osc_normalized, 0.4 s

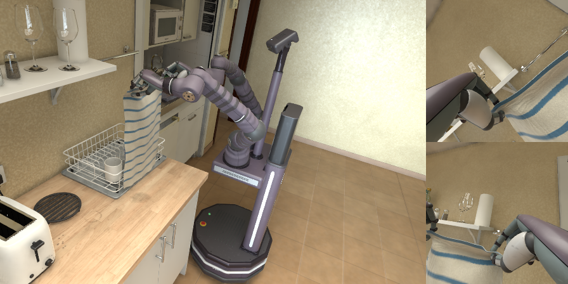R 391 487 517, 56 65 -51, 68 0 73, 0, tips 10 35 139, 15 46 142, 7 37 66, -9 36 58, -23 35 52. L 391 707 518, 73 16 -67, -68 0 -74, 0, tips 12 -34 140, 15 -46 142, 7 -37 66, -10 -37 57, -23 -35 52. Camera -257 1586 933, 28 -83 -48, -91 -39 15

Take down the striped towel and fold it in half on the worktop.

[0.113, 0.020, -0.049, 0.000, 0.028, -0.003, 1.00, 0.000, 0.000, 0.000, 0.000, 0.000, 0.000, 0.000, 0.000, 0.000, 0.000, 0.000, 0.000, 0.000, 0.000, 0.000, 0.110, 0.024, -0.051, -0.007, 0.022, -0.004, 1.00, 0.000, 0.000, 0.000, 0.000, 0.000, 0.000, 0.000, 0.000, 0.000, 0.000, 0.000, 0.000, 0.000, 0.000, 0.000]
